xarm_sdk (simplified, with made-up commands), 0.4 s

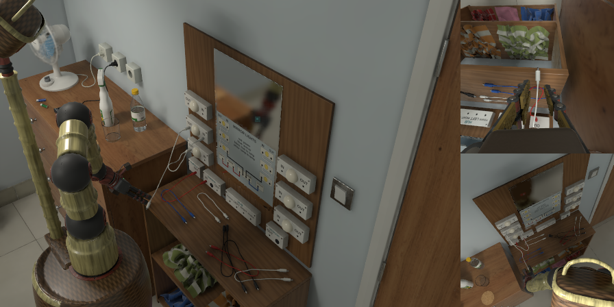R 384 317 67, 62 -10 -78, 0 99 -12, 30. Base. Camera -300 -1181 1513, 49 63 -60, 79 -62 0
arm.set_servo_cartesian([384.0, 316.9, 66.5, -171.0, 37.6, -174.2])
arm.set_gripper_position(196)
base.move(0.0, 0.0, 0.0)

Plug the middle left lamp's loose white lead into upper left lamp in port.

arm.set_servo_cartesian([386.4, 314.8, 57.9, -171.4, 37.6, -174.5])
base.move(0.2, 0.0, 0.0)
